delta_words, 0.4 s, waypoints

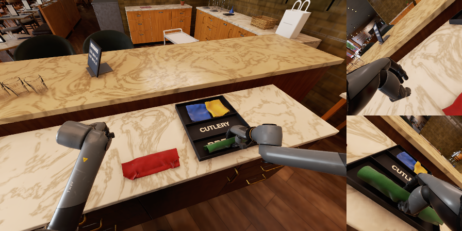R 294 592 389, 0 100 0, -28 0 96, 11, tips 17 32 122, 25 60 125, 6 59 125, -14 68 121. L -299 517 351, -2 100 3, 27 3 -96, 21, tips 17 -28 123, 25 -65 125, 6 -65 125, -14 -65 121. Base. Head 6 46. Camera 647, 0 72 70, 100 0 0

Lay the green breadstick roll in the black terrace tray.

R left 1 down 1 away 4 close 11t501506498i500496499m500498499r500500500 L right 0 open 1t500501500i500500500r500500500 B500500500
